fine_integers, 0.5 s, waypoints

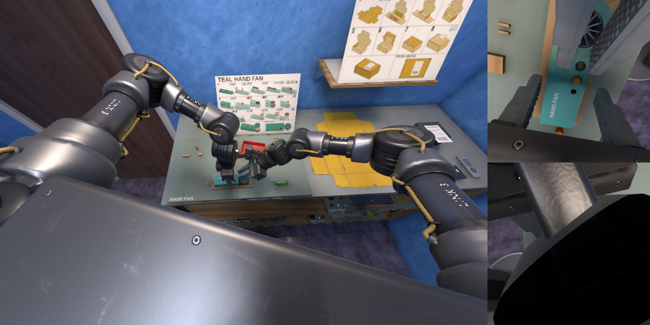R 423 116 97, -22 66 -72, 95 32 0, 13. L 406 163 74, 0 0 -100, -95 -32 0, 58. Base. Head 15 59. Camera 117 16 723, 50 14 -86, 27 -96 0
42281,11554,9699,-14276,-19954,-5810,1327,40624,16260,7434,25479,-18369,-74,5778,0,0,0,2703,10284

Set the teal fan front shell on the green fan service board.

42221,11677,9699,-14272,-19962,-5834,1327,40954,15694,6509,25483,-18359,-1,5778,-11,0,-3,2701,10285
